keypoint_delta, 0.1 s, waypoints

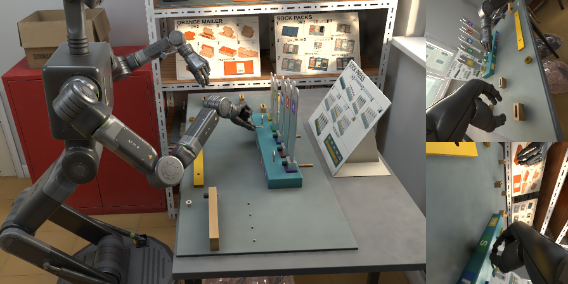R 117 732 1434, 73 69 5, -4 -3 100, 3, tips 15 32 124, 16 58 125, 6 44 64, -10 42 57, -21 39 53. L -75 693 1804, 30 95 10, -53 8 85, 27, tips 15 -26 125, 24 -68 125, 6 -68 126, -10 -40 66, -21 -39 60. Base. Camera 807, -2 48 87, 100 4 0

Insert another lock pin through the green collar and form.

R528505523505493501505495492t502509497i502490496m500500500r500500500l501500500 L500499500499501499499501500t500501500i500499500m500499500r500500500l501501499 B500500500
